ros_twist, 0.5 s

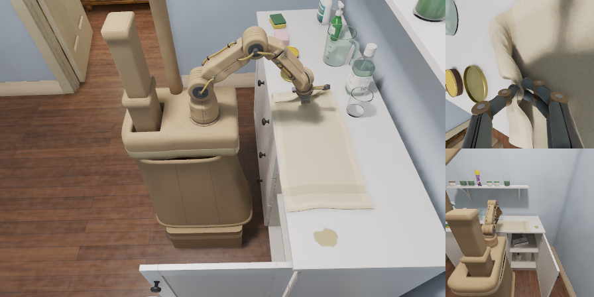R 460 113 897, 27 51 -81, 0 -84 -53, 3, tips 0 -8 121, 10 9 122, -10 8 122. Camera 157 -805 1749, -3 61 -79, 100 -1 -4

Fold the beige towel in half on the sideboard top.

twist: {linear: {x: 0.000, y: -0.028, z: 0.003}, angular: {x: 0.03, y: -0.11, z: -0.25}}
gripper: {position: 0.000}
thumb: {thumb_x: 0.000, thumb_y: 0.000, thumb_z: 0.000}
index: {index_x: 0.000, index_y: 0.000, index_z: 0.000}
middle: {middle_x: 0.000, middle_y: 0.000, middle_z: 0.000}
